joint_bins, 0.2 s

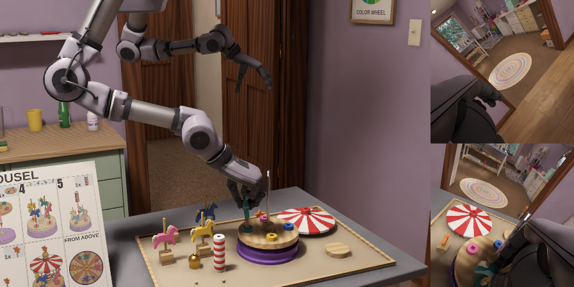R joints -37 11 111 17 -34 0, 260 -293 140, 3 13 -99, 100 2 3, 7, tips 15 34 124, 21 56 126, 5 56 125, -12 43 56, -28 40 51. L joints -29 31 131 12 -59 25, 359 351 311, 7 0 -100, -100 -2 -7, 96, tips 15 12 123, 26 -105 124, 5 -106 125, -16 -106 122, -40 -102 103. Torso joints 736. Base. Camera 139 -1402 612, 4 96 -28, 100 -5 -2

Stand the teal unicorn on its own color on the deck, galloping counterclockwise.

135 119 128 112 111 129 0 128 128 128 128 128 128 128 128 128 128 128 128 128 128 128 128 128 128 128 128 128 255 128 128 128 128 128 128 128 128 128 128 128 128 128 128 128 128 128 128 128
